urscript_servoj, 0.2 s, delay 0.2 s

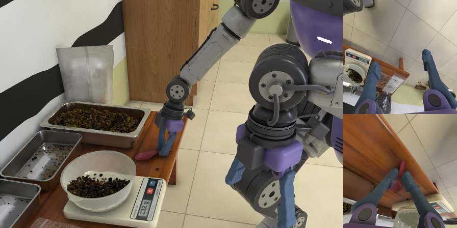R joints -5 11 18 39 33 -26 -35, 248 -444 19, 26 -4 -96, 16 99 0, 10. L joints 17 6 -56 84 18 -89 54, 353 26 258, 0 0 -100, 0 100 0, 100. Torso joints 166. Camera 674 275 636, -46 -73 -51, -84 54 -1
servoj([-0.0924, 0.1898, 0.3185, 0.6853, 0.5751, -0.4471, -0.6168]) # right
rq_move(229) # right
servoj([0.3017, 0.1117, -0.9741, 1.4677, 0.3107, -1.5517, 0.9374]) # left
rq_move(0) # left
set_torso([0.166])

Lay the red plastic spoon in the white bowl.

servoj([-0.2001, 0.1415, 0.3741, 0.9689, 0.4349, -0.6042, -0.4930]) # right
rq_move(238) # right
servoj([0.3019, 0.1122, -0.9736, 1.4702, 0.3113, -1.5541, 0.9377]) # left
